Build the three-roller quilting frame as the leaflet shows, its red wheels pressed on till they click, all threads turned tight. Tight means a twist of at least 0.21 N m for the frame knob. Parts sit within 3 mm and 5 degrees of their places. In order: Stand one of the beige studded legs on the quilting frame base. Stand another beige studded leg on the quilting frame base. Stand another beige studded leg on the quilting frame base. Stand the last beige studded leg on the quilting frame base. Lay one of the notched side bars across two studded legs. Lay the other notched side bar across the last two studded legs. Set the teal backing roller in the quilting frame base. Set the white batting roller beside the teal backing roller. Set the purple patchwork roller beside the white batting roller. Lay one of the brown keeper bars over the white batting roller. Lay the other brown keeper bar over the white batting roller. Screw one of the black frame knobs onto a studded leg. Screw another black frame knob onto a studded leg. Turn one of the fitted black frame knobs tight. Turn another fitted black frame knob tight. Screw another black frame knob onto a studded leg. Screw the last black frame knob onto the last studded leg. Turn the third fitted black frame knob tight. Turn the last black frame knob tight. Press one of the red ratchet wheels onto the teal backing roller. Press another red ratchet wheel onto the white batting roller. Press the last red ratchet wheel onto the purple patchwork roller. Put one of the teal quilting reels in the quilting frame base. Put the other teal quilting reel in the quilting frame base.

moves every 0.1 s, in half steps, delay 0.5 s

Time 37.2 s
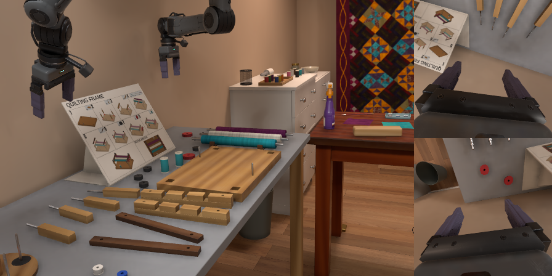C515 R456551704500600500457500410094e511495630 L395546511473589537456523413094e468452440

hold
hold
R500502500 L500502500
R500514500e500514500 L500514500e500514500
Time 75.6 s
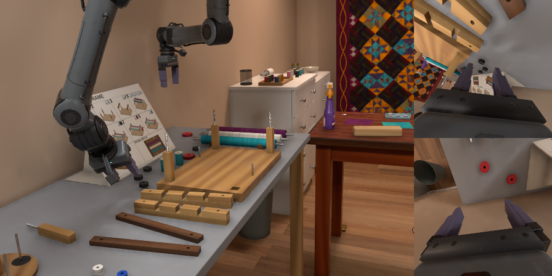C515 R455561705500600500457500410094e508505632 L437596509518574565403525498046e455476452

L459512466473478491500
L459512466472478493500
L460512464472480493500
L458510463473480491500
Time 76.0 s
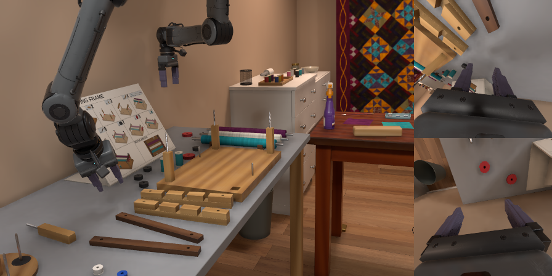C515 R455561705500600500457500410094e508505632 L427598502513585551407528476046e454475451

L457510465473478491500
L460510464473478491500
L461510465473478491500
L461510465473478491500
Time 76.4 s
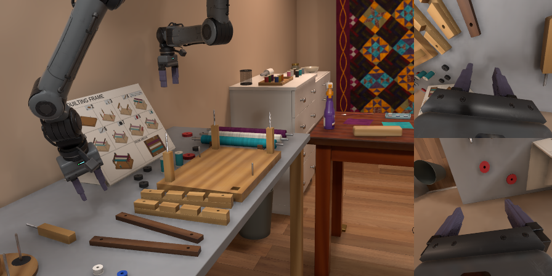C515 R455561705500600500457500410094e509505632 L418601494511593534415526455046e452476452

L460510464473478491500
L460508464473478491500
L461508465473480491500
L463508466473480491500
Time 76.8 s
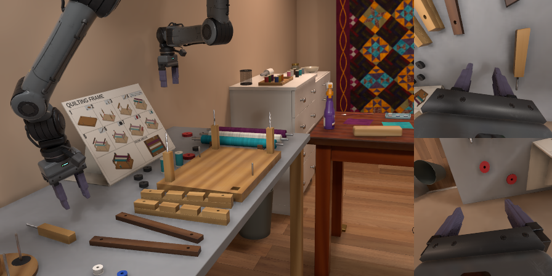C515 R455561705500600500457500410094e509505632 L409603486513598516425520437046e446479456

L469506473477482493500
L477502479485488495500
L489502490493494496500
hold
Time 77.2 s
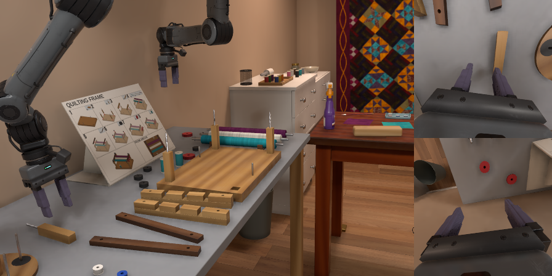C515 R455561705500600500457500410094e509505632 L399605479517598499439510422046e439483463

hold
hold
L499520497497500501500
L499538497
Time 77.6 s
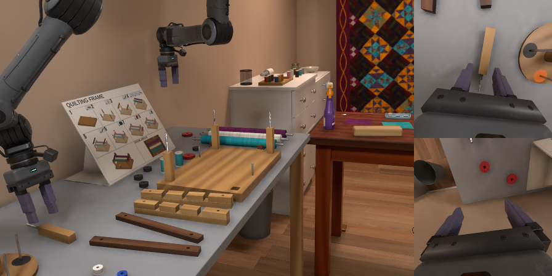C515 R455561705500600500457500410094e509505632 L393607473523596487448501414046e430486471

L501540503
L500532500
L498518499
hold
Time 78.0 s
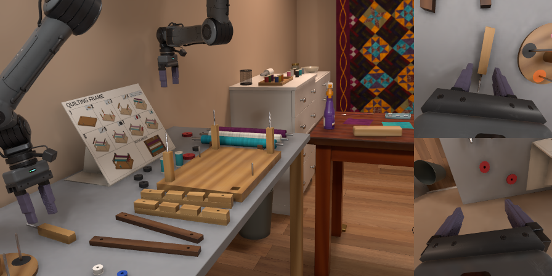C515 R455561705500600500457500410094e509505632 L393607473523596486449500414046e429486472

hold
L501500498
L501500498500502500460
L500500500500502500460
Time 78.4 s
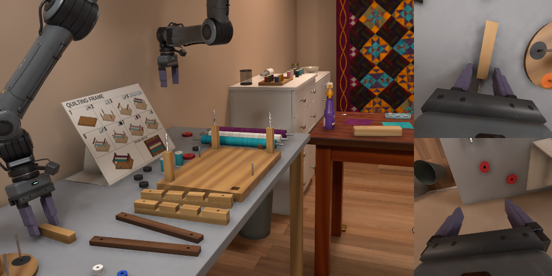C515 R455561705500600500457500410094e509505632 L393615473523596486449500414046e425489480

L500500500500500500460
L500500500500500500460
L500500500500500500471
hold
